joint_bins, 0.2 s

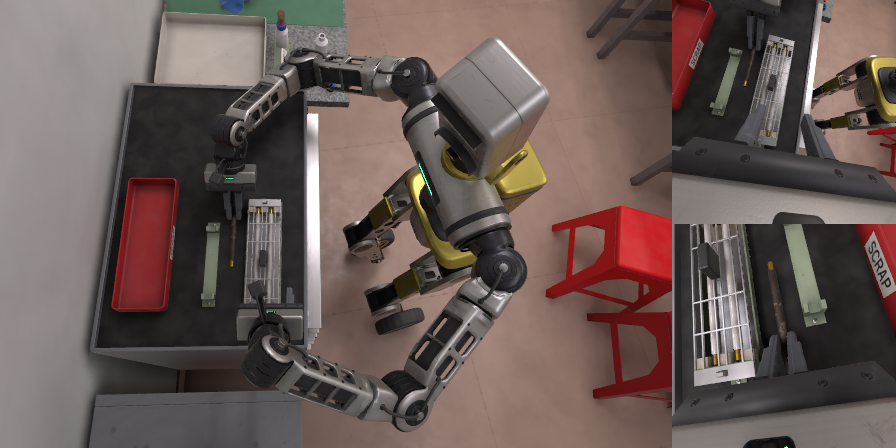R joints 55 42 -50 96 -95 75 -32, 503 -118 16, 17 58 -80, 96 -28 0, 11. L joints 75 35 -46 82 -71 104 -55, 468 126 164, -19 -61 -77, -96 29 0, 50. Torso joints 437. Base. Camera 486 307 1058, -19 -30 -94, -95 30 9

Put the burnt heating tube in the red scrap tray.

133 128 130 129 131 133 132 16 128 128 128 128 128 128 128 116 128 128 128 128
